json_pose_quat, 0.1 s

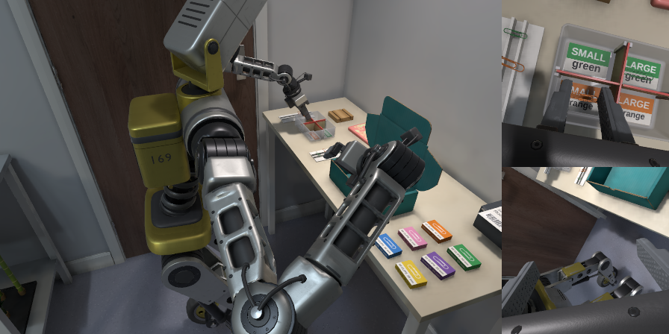R 317 -234 286, 14 78 -61, 69 -52 -51, 110. L 491 448 61, 47 3 -88, 7 -100 0, 30. Base. Camera -12 -759 720, 17 80 -58, 97 -24 -4
{"right": {"position": [0.317, -0.234, 0.286], "rotation": [0.382, -0.843, -0.306, -0.220], "gripper": 0.110}, "left": {"position": [0.491, 0.448, 0.061], "rotation": [0.008, -0.970, -0.033, -0.240], "gripper": 0.030}, "base": [0.000, 0.000, 0.000]}

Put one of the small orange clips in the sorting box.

{"left": {"position": [0.491, 0.448, 0.040], "rotation": [0.008, -0.970, -0.033, -0.241], "gripper": 0.026}}
